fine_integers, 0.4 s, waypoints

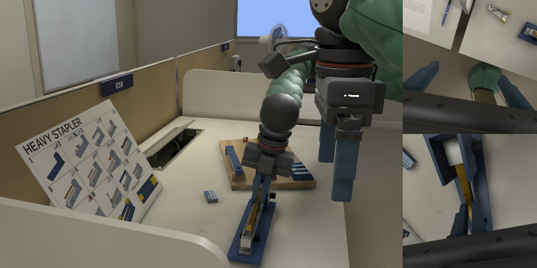R 681 -4 82, 18 2 -98, -98 11 -18, 8. L 589 372 310, 0 0 -100, 0 -100 0, 110. Camera 678 847 500, 16 -94 -30, -99 -16 0
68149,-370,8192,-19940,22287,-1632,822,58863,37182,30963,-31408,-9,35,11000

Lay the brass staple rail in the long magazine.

67987,-479,7455,-19932,22291,-1626,26,58834,37246,30957,-31400,-9,18,11000
